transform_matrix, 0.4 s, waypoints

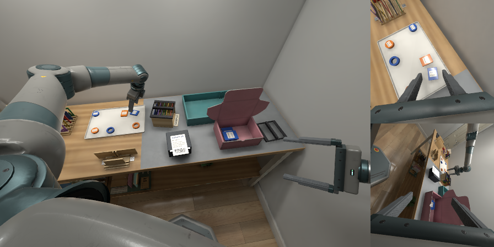R 474 -226 240, 17 84 -52, 60 33 73, 128. L 629 566 74, -5 38 -92, 99 14 0, 66. Base. Head 21 51. Camera 125 27 734, 58 23 -78, 36 -93 0
right matrix: -0.784 0.597 0.170 0.474 0.435 0.334 0.837 -0.226 0.443 0.730 -0.521 0.240; gripper: 0.128
left matrix: -0.129 0.990 -0.053 0.629 0.913 0.139 0.384 0.566 0.388 0.001 -0.922 0.074; gripper: 0.066
base: 0.000 0.000 0.000
head: 0.369 0.896

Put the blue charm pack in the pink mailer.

right matrix: -0.784 0.597 0.169 0.474 0.435 0.334 0.837 -0.225 0.443 0.730 -0.521 0.240
left matrix: -0.117 0.992 -0.048 0.628 0.914 0.126 0.385 0.575 0.388 0.001 -0.922 0.024
head: 0.367 0.896
